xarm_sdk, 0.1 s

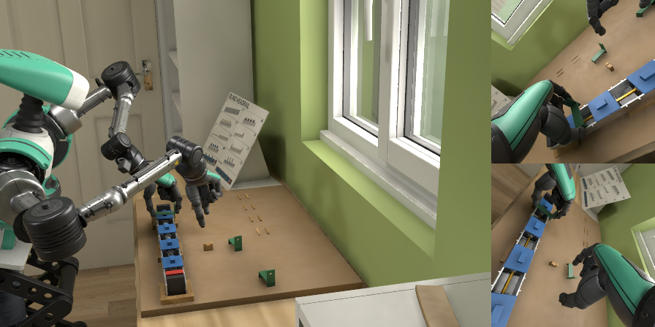R 523 -205 139, 16 -4 -99, 26 97 0, 41, tips 15 9 125, 15 85 126, 6 44 74, -10 40 66, -21 39 59. L 437 -25 91, 5 2 -100, -100 1 -5, 32, tips 14 -14 124, 14 -77 125, 6 -45 63, -10 -43 56, -22 -41 51. Base. Camera 387 -1554 686, 17 94 -30, 98 -19 -4
right.set_servo_cartesian([523.2, -204.5, 138.9, 179.8, 9.3, 164.9])
right.set_gripper_position(361)
right.move_thumb(15.1, 8.6, 124.5)
right.move_index(14.7, 84.9, 125.6)
right.move_middle(6.1, 43.9, 73.8)
right.move_ring(-9.8, 40.4, 66.0)
right.move_little(-21.4, 39.4, 59.3)
left.set_servo_cartesian([437.3, -25.4, 91.4, -177.2, 1.3, -90.5])
left.set_gripper_position(280)
left.move_thumb(13.5, -14.2, 124.2)
left.move_index(14.5, -76.6, 125.3)
left.move_middle(6.2, -45.1, 62.5)
left.move_ring(-10.4, -43.1, 55.6)
left.move_little(-22.0, -41.4, 50.8)
base.move(0.0, 0.0, 0.0)

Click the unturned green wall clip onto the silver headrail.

right.set_servo_cartesian([523.1, -204.5, 138.9, 179.8, 9.3, 164.9])
right.set_gripper_position(360)
right.move_thumb(15.1, 9.0, 124.5)
right.move_index(14.8, 85.1, 125.6)
right.move_middle(6.1, 44.0, 73.4)
right.move_ring(-9.9, 40.6, 65.6)
right.move_little(-21.0, 39.4, 59.4)
left.set_servo_cartesian([436.9, -24.9, 89.1, -177.3, 1.3, -90.0])
left.set_gripper_position(147)
left.move_thumb(14.8, -35.2, 120.3)
left.move_index(17.0, -55.5, 120.7)
left.move_middle(6.2, -44.3, 63.2)
left.move_ring(-10.2, -42.6, 55.7)
left.move_little(-21.4, -41.1, 51.4)
base.move(-0.1, 0.0, 0.0)
